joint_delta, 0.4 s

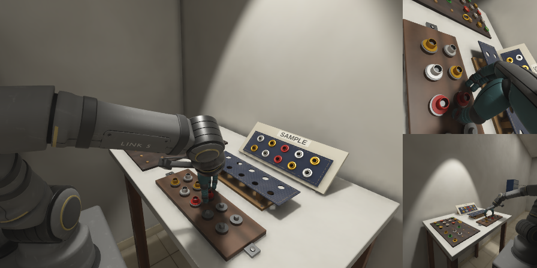R joints -53 -31 -75 121 4 50 -66, 381 -103 23, 0 0 -100, 77 64 0, 43, tips 12 12 104, 18 67 105, 4 67 105. Torso joints 380. Base. Camera 106 -458 359, 54 75 -38, 81 -58 0

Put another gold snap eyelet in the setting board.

R557503601498506526551501t500500501i500499501m500500500 B500500500
